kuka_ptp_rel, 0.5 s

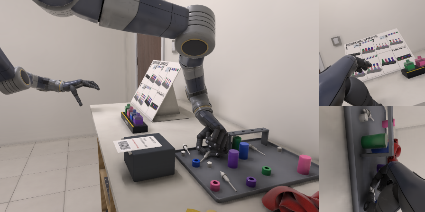R joints 50 73 -123 54 72 -101 103, 349 -476 846, -61 15 -78, -24 -97 1, 4, tips 17 31 107, 19 56 109, 6 43 74, -10 40 66, -22 39 60. L joints 16 43 25 35 65 -90 -84, 604 198 929, 16 -73 -66, -57 48 -66, 96, tips 15 12 123, 21 -106 124, 4 -106 125, -13 -107 122, -28 -104 102. Torso joints 655. Base. Camera -263 -584 1149, 89 39 -24, 41 -91 1

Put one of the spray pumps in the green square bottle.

R: PTP_REL {A1 1.56, A2 2.51, A3 1.09, A4 3.72, A5 0.33, A6 -2.23, A7 0.46}
R: GRIP(0.0)
R: SET_thumb({thumb_x 0.0, thumb_y 3.8, thumb_z -1.6})
R: SET_index({index_x -0.2, index_y -0.1, index_z -2.5})
R: SET_middle({middle_x 0.1, middle_y -0.3, middle_z -3.0})
R: SET_ring({ring_x -0.2, ring_y 0.0, ring_z -3.3})
R: SET_little({little_x 0.8, little_y -0.1, little_z -3.0})
L: PTP_REL {A1 -0.02, A2 -0.06, A3 0.01, A4 0.11, A5 0.02, A6 -0.03, A7 0.03}
